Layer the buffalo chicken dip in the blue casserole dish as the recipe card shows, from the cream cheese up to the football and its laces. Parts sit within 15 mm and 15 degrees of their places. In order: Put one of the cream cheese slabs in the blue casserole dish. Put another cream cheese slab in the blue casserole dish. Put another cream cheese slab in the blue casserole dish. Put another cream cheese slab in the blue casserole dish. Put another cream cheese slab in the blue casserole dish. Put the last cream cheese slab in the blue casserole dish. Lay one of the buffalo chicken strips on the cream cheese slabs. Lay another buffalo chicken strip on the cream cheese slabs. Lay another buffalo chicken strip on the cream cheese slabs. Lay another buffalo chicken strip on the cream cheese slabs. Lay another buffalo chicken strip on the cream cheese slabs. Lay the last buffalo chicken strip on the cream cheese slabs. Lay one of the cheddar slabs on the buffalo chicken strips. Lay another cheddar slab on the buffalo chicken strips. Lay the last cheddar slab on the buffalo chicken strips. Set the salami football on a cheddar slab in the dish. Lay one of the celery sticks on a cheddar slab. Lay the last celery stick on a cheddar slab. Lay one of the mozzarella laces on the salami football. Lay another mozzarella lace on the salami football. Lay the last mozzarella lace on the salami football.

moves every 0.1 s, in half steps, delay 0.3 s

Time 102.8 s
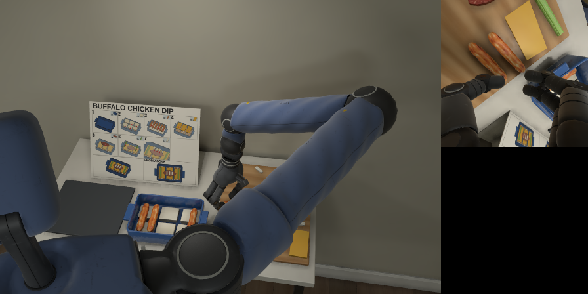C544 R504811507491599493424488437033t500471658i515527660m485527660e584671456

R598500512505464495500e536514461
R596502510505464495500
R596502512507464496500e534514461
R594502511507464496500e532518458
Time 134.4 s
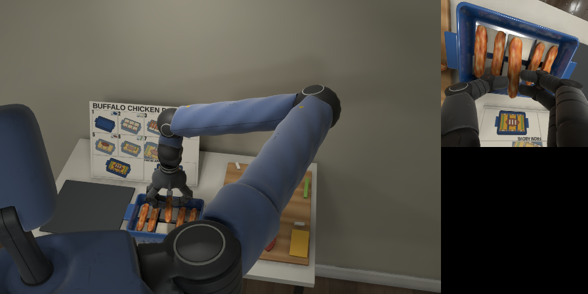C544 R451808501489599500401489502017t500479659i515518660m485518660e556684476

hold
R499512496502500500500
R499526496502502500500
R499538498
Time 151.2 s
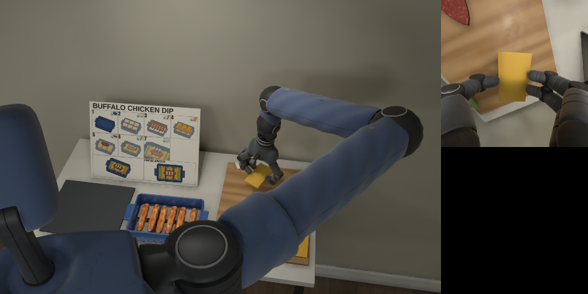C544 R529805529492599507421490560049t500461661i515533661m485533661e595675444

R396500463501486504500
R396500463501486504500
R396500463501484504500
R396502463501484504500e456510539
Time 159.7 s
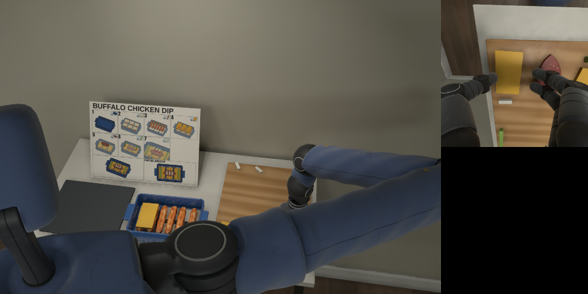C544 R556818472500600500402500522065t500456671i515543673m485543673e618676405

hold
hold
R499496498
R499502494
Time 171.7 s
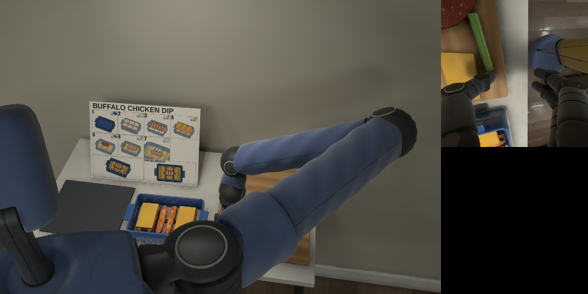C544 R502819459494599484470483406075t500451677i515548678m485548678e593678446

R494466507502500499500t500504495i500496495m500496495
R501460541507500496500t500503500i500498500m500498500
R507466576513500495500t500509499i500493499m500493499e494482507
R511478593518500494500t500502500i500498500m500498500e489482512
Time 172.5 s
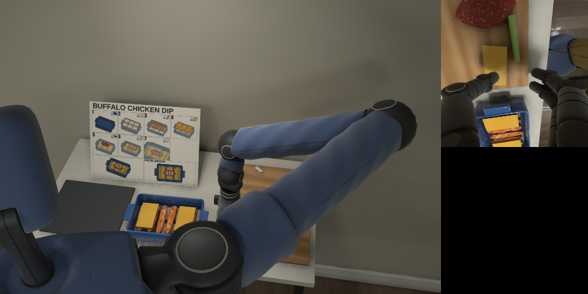C544 R503811477498600495469494405062t500457675i515542676m485542676e593674447

Rt500492500i500506500m500507500
Rt500496499i500503499m500503499
R499496498502500500500
R499500498
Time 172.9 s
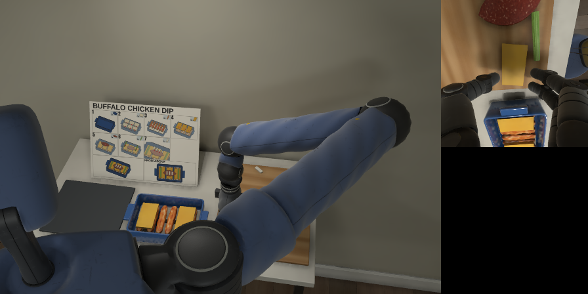C544 R505814485500600499469499405059t500459673i515541674m485540674e590674449

R499512498
R499524498
R499534498498500500500
R499538496498500501500
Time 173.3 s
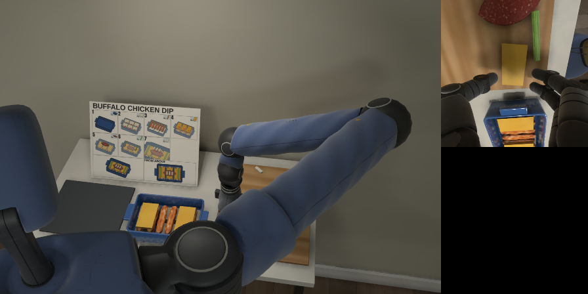C544 R505814485500600500469500405064t500456671i515543673m485542673e591674449

R499530498
R501518496t500502497i500496494m500496494
R499510498t500505492i500495493m500496493
R499512496i500495492m500496492
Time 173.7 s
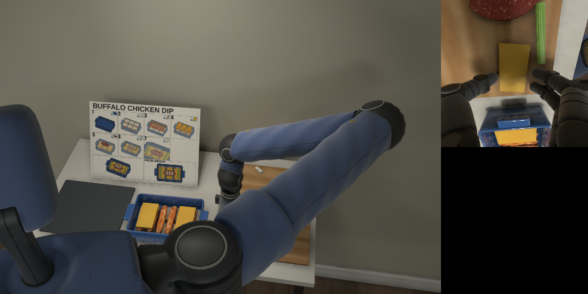C544 R505822485499600499469498405064t500456671i515543673m485543673e589677451

R497512495t500505494i500496492m500496492
R499508498i500496494m500496494
R499510496496500501500t500502498i500496496m500495496
R499510496493500503500t500500504i500501500m500499500e492502506
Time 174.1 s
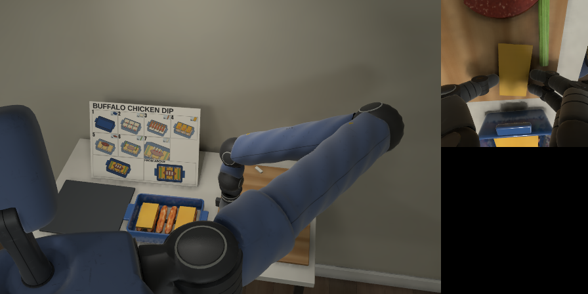C544 R505825485499600500469499405055t500460664i515537665m485538665e588679451

R499510494491500502500t500503505i500498500m500498500
R499508494491500502500
Rt500504501i500496498m500496498
Rt500505499i500496498m500496498
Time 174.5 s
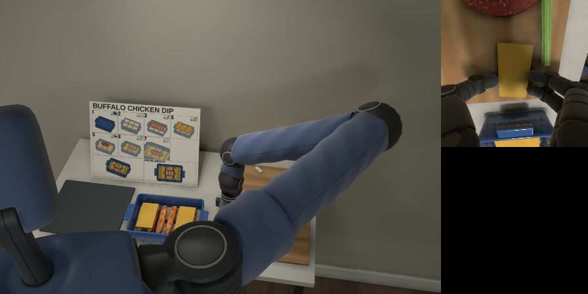C544 R505826485499600498469498405052t500460661i515534660m485534661e587679452

hold
Rt500506498i500495499m500495499
R498504491t500507498
R498498491496500501500t500508499i500495499m500495499
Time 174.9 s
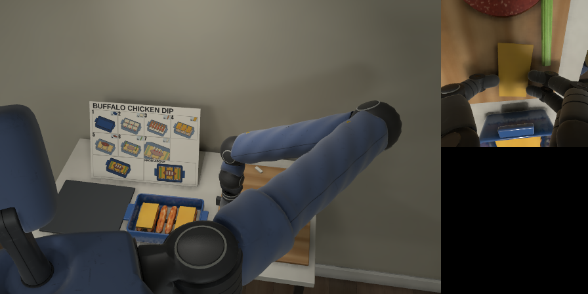C544 R505825486498600497469496405050t500461662i515533660m485533660e587679452

R499494494
R499490496
R499486496
R497480497
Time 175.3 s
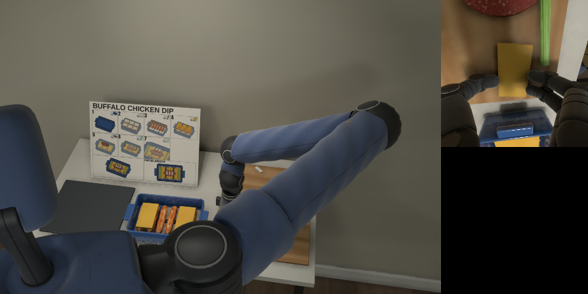C544 R505825485498600495469494405049t500461661i515533660m485533660e587679453

R494462499500504500500
R487442501500508500500
R472436504500520498500
R457444509500530498500e483478519
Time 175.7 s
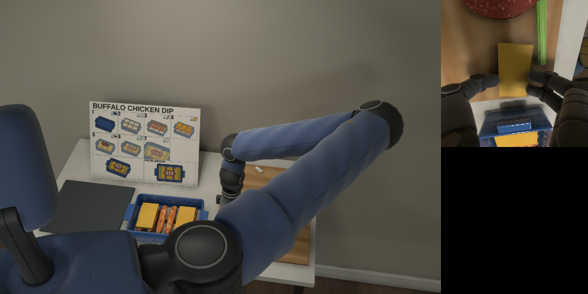C544 R505822485498600494468494405049t500461662i515533660m485533660e588678452

R448460513500536498500
R446476512500536498500
R446488510500536498500
R449492509502536500500
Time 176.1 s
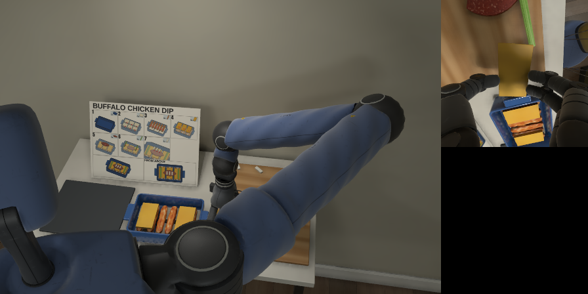C544 R498810487497600496452495412049t500461662i515533660m485533660e587674453

R449494509502536500500
R449496509502538499500
R446496510500538498500e459502534
R446498510500536498500
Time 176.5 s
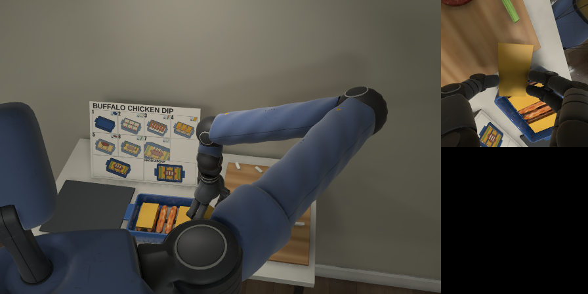C544 R487808489497600497430496429049t500461662i515533660m485533660e580674459

R448496511502536499500
R448496511502536499500
R448496511502536499500
R447498508500536498500
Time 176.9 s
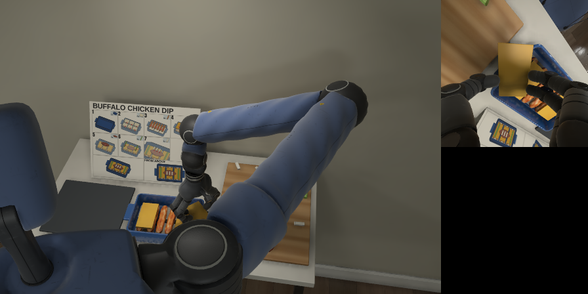C544 R475808492498600498412497452049t500461662i515533660m485533660e570675467

R447498508500536498500
R446496510500538498500e455508526
R446496510500538498500e453506526
R448496511500536498500e453506524
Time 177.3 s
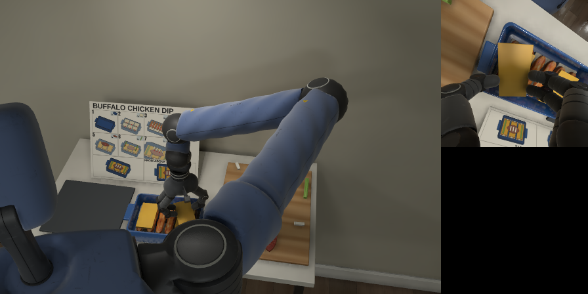C544 R464808495499600500402499479049t500461662i515533660m485533660e560677474

R457496509502530500500
R466498506502522500500
R481498502500512500500
hold
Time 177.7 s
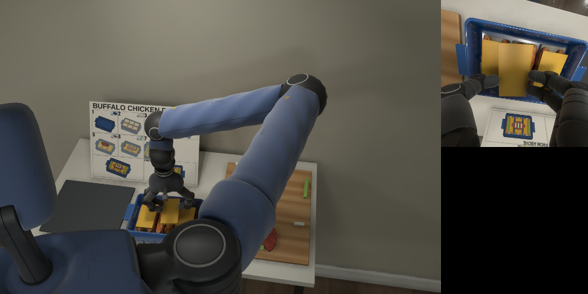C544 R454808498500600500400500504049t500461662i515533660m485533660e549678480

hold
R499506496
R499518496500502500500
R499528498
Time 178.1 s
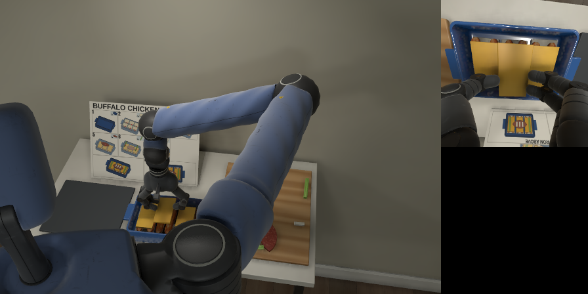C544 R449808499500600500401500515049t500461662i515533660m485533660e545679482

R499530498
R499526498
R499518496t500505498i500495498m500495498
R499504498t500502500i500498500m500498500
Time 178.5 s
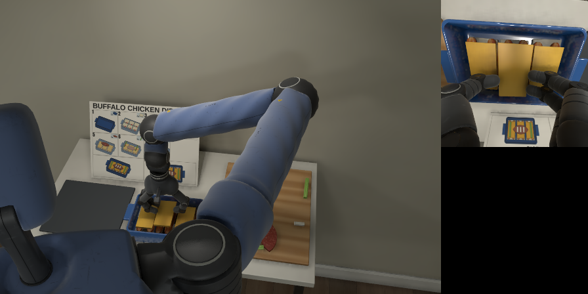C544 R449813499500600500401500516049t500461662i515533660m485533660e544682482

R499492498t500499501i500501500m500501500
R499486498t500498503i500502501m500502501
R499486498t500496505i500504503m500504503
Rt500497505i500506507m500506507e502492500
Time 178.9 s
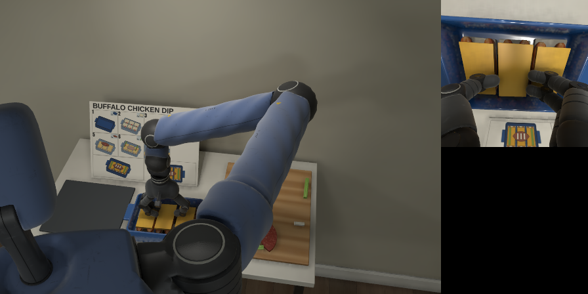C544 R450817499500600500401500516050t500461662i515533661m485533661e544685482

Rt500500501
Rt500501500
Rt500500499
R499494498t500501499
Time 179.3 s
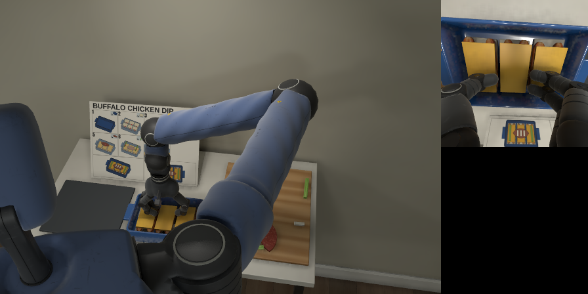C544 R450815499500600500401500516059t500457667i515538665m485538665e544683482

R499482498
R503468497t500499502i500503505m500503505
R525454491t500498504
R550448487t500498504
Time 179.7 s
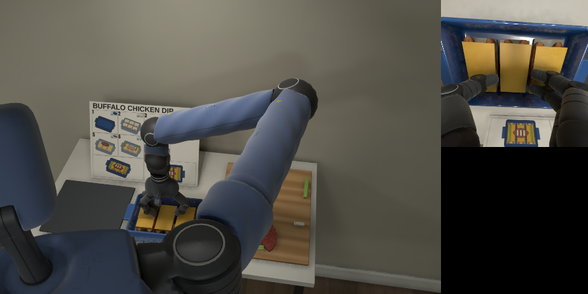C544 R450814499500600500401500516059t500458666i515540668m485540668e544683482

R576462481500498500500
R594486477e585486452
R602498476500496498500e586492446
R602500476t500499501e588494440
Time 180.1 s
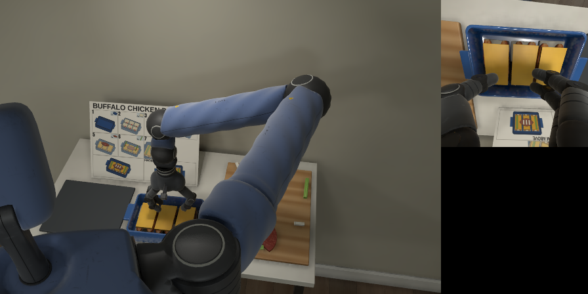C544 R457805497500600500401500515064t500457670i515543672m485543672e552678479

R600504474498498500500e585498435
R600504474498498500500e586500430
R602502474500496500500e583498425
R602502474500496498500
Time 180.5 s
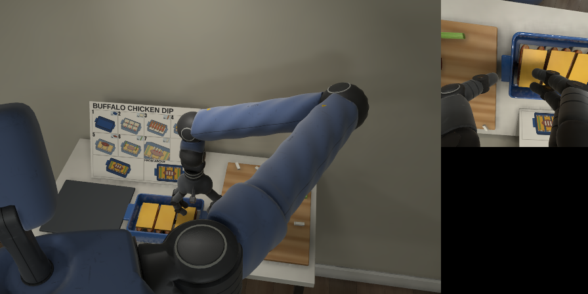C544 R480805492500600501401500513065t500456671i515543673m485543673e571676467

R600502474500498498500
R600502476500498500500
R600502476500496500500
R600506474e558496417
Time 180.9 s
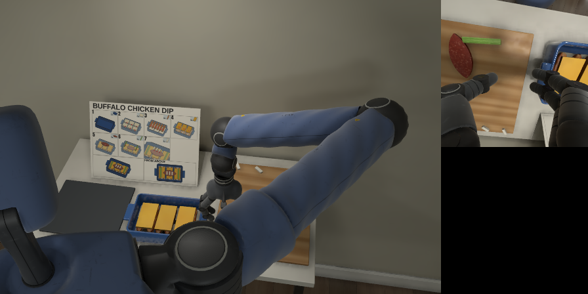C544 R503806487500600500401500510065t500455672i515543673m485543673e589675450

R594514475500498498500
R583518478500498498500
R557522484
R527522492
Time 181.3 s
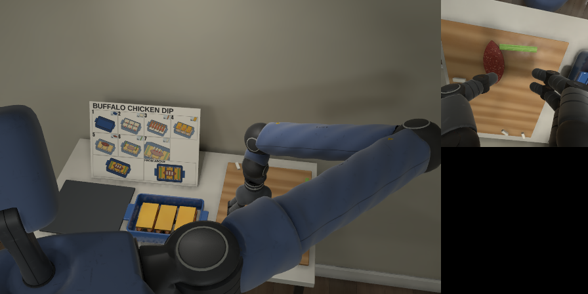C544 R525808482500600500400500508065t500455672i515543673m485543673e604675431

R507514497
R500502500500498500500
hold
hold
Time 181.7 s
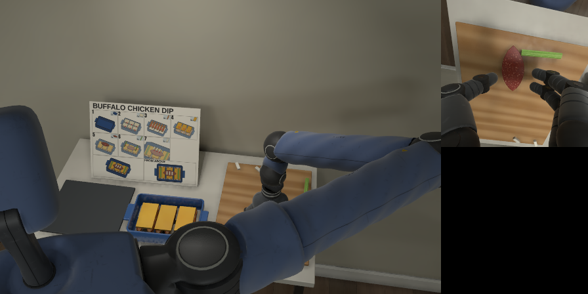C544 R536813479500600500400500508065t500455672i515543673m485543673e610676422

R499510494500498500500
R499524494502494500500
R499534496502494500500
R499538496501496502500
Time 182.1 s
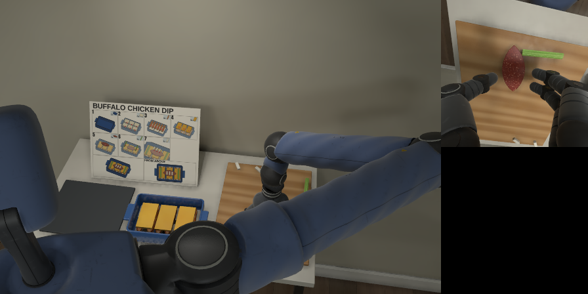C544 R536813479500600500400500507065t500455672i515543673m485543673e610676421

R499530498
R499520496t500503497i500496494m500496494
R497510497t500506491i500495492m500495492
R497512495i500495493
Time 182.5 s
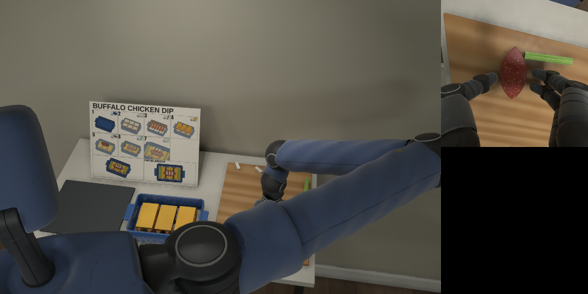C544 R537822478499600500400499503065t500455672i515543673m485543673e609678423

R499510498500500502500i500496492m500496492
R499508498i500496495m500495495
R499508498501500504500t500501499i500496496m500495496
R497508497500500508500t500503498i500495499m500495499
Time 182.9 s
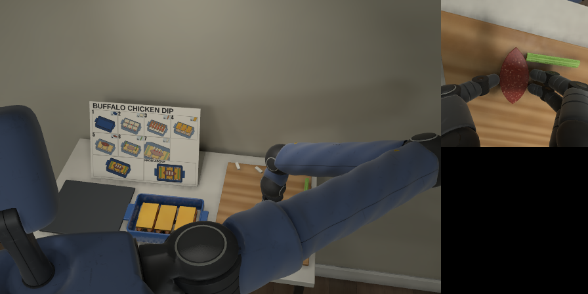C544 R536825478499600501400499503054t500461663i515537665m485538665e609679424

R497508497500500510500m500501500
R497506497500500508500t500503504i500500499m500500499
R497504497501500506500t500504504i500500499m500499499
hold
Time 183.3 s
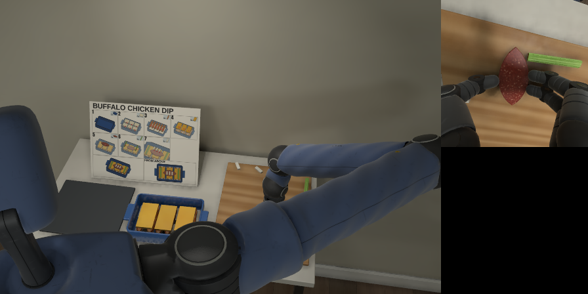C544 R537826479497600500400497503050t500460660i515533660m485533661e609679423

Rt500506499i500496499m500496499
hold
R495502497t500506498i500495499m500495499
R497496495t500506499e500494498
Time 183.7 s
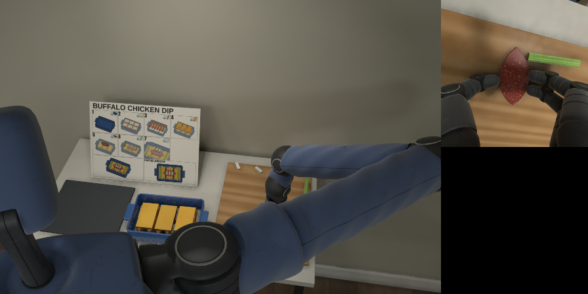C544 R537826479495600501400495502050t500461661i515534660m485534660e610679422

R497492495i500495499m500495499
R497488497t500507499i500494498m500494498
R499484496
R497480497
